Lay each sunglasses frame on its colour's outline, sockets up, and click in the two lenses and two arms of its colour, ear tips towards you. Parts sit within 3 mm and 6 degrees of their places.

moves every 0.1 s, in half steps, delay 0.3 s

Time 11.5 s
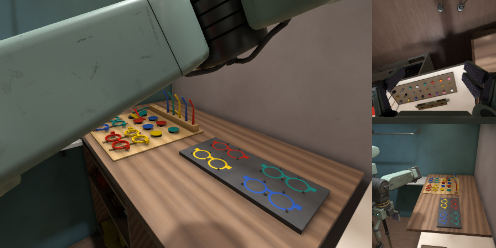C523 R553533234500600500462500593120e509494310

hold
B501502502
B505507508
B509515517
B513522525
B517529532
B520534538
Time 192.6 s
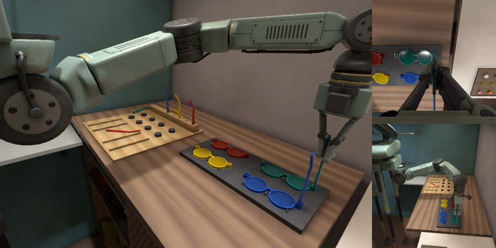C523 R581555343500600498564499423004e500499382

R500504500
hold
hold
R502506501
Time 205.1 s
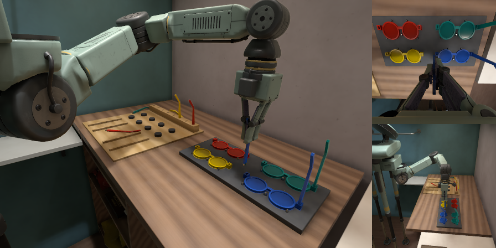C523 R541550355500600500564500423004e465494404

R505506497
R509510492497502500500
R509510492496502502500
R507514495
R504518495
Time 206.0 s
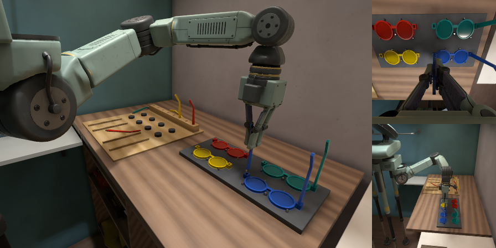C523 R543555353498600498564500423004e468496403

hold
hold
R500502500
hold
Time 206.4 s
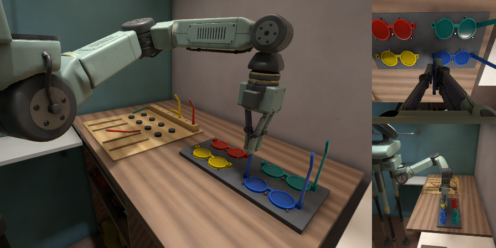C523 R543557353498600498564500423004e468497404

hold
R500504500
R500508500
R500510500
R500512500
R500516500
hold
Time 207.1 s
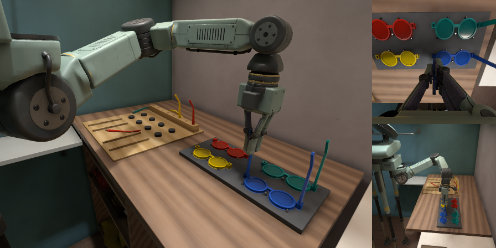C523 R543557353499600498564499423004e468497404

R502516501
hold
hold
R500514500499500502500
R500512500
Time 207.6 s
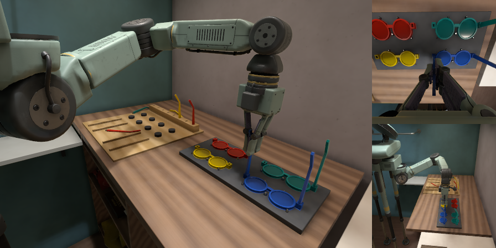C523 R543558353499600498564499423004e468498404

R501508498
R503502500
R500496500
R500492500
R500492500
hold
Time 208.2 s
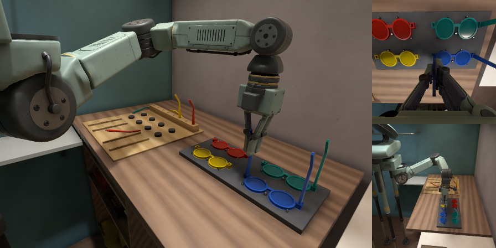C523 R543558353498600498564500423004e468498404

hold
hold
R500498500
hold
hold
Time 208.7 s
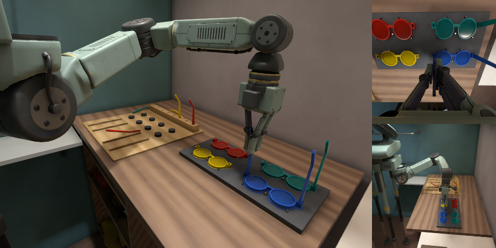C523 R543557353498600498564499423004e468497404

hold
R500504500
R500506500
R500506500
R500506500500498500514
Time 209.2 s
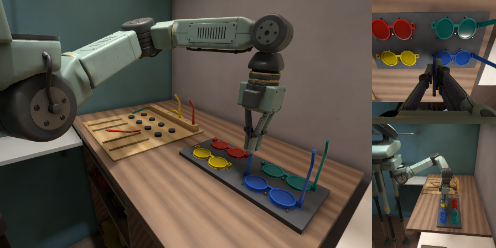C523 R543557353498600498564500423004e468497404

hold
hold
hold
hold
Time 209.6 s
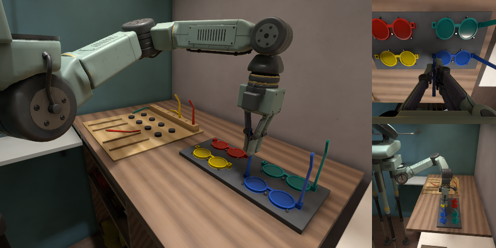C523 R543558353498600498564500423008e468498404

hold
R500494500
R500484500
R500464500
R502444501
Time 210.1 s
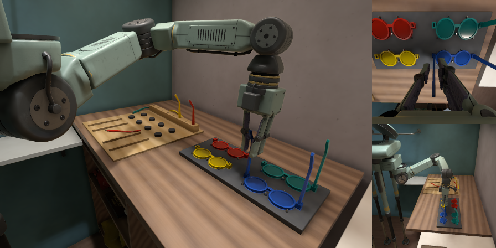C523 R543558353498600498564500423020e468497404

R502426501
R499420507
R488430529501500498500
R475450557e456492512
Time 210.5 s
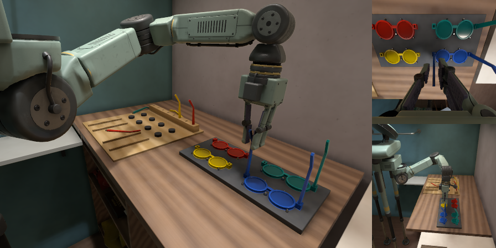C523 R543549353498600498564499423020e467493402

R460470584503500500500e437504522
R454484597504500498500e425512526
R451492600e420514524
R450496605504500498500
